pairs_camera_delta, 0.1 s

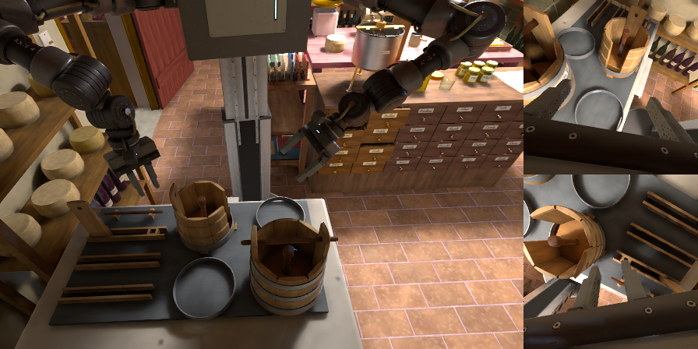R -295 33 732, 16 81 57, -74 48 -47, 31. L 84 -33 774, -72 63 29, -30 -66 69, 110. Base. Camera 774, -1 -71 -70

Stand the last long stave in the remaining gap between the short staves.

R: position x=-20 y=+4 z=-6 rotation rx=-0.5 ry=-6.9 rz=-7.3 | L: position x=+1 y=+0 z=+0 | base forward=+0 left=+0 turn_left=+0.0
